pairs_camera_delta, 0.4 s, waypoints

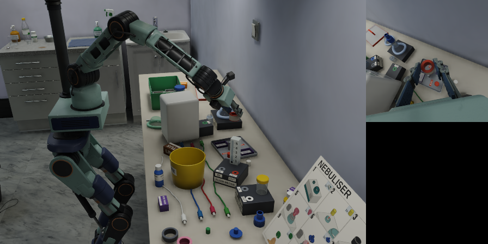R 205 -44 1457, 47 38 80, 78 25 -57, 41. Base. Camera 793, -2 -90 -43

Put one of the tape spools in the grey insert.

position x=+30 y=+54 z=+110 rotation rx=-0.4 ry=-11.7 rz=-6.0 grip=-6
